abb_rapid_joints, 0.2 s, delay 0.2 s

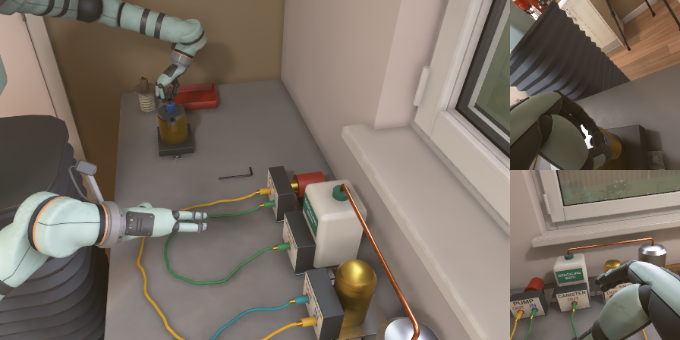R joints -13 39 1 138 50 -59 87, 382 -239 245, 36 70 -62, 89 -45 2, 81, tips 13 -10 103, 18 89 104, 3 90 105. L joints 40 59 -47 71 141 -121 -89, 387 375 110, 0 0 -100, 80 60 0, 0, tips 18 -35 89, 16 -45 91, 6 -37 58. Torso joints 311. Base. Camera 403 -759 751, 16 76 -63, 98 -21 1
T_ROB_R: MoveAbsJ [-13.4,38.5,0.8,137.6,49.8,-59.0,87.2], vmax, fine, tool0;
T_ROB_R: g_MoveTo 80.6;
T_ROB_R: Set_thumb [12.6,-10.3,103.3];
T_ROB_R: Set_index [17.8,89.0,104.3];
T_ROB_R: Set_middle [3.4,89.6,105.3];
T_ROB_L: MoveAbsJ [39.6,59.0,-47.1,71.3,141.3,-121.4,-88.6], vmax, fine, tool0;
T_ROB_L: g_MoveTo 0.0;
T_ROB_L: Set_thumb [17.7,-34.7,88.6];
T_ROB_L: Set_index [15.7,-45.2,91.1];
T_ROB_L: Set_middle [5.8,-36.6,58.2];
Set_torso [310.7];
Set_base [0.0,0.0,0.0];

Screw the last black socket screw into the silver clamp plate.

T_ROB_R: MoveAbsJ [-13.6,38.6,1.0,137.5,50.0,-58.7,87.1], vmax, fine, tool0;
T_ROB_L: MoveAbsJ [44.2,56.0,-52.3,72.5,140.5,-134.8,-97.4], vmax, fine, tool0;
T_ROB_L: g_MoveTo 1.2;
T_ROB_L: Set_thumb [14.8,-28.1,90.0];
T_ROB_L: Set_index [15.2,-50.4,91.2];
T_ROB_L: Set_middle [5.2,-36.1,60.8];
Set_base [0.0,-0.1,0.0];
